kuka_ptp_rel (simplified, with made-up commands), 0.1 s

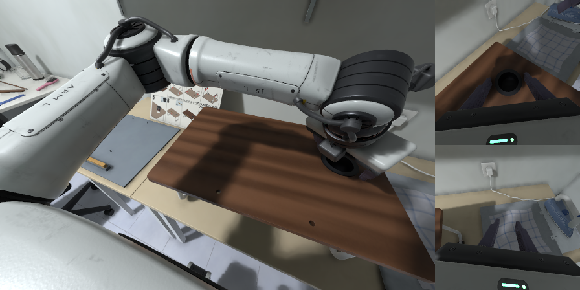R joints 139 88 -116 121 -108 84 51, 475 -465 279, 61 -22 -76, -35 -94 0, 45. L joints 105 4 -90 100 -110 67 62, 467 -163 235, 49 -42 -77, -65 -76 -1, 93. Torso joints 270. Base. Head 22 45. Camera 146 31 502, 66 27 -70, 38 -93 0

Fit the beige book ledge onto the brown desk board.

L: PTP_REL {A1 0.72, A2 0.40, A3 0.69, A4 0.34, A5 0.85, A6 0.70, A7 -0.05}
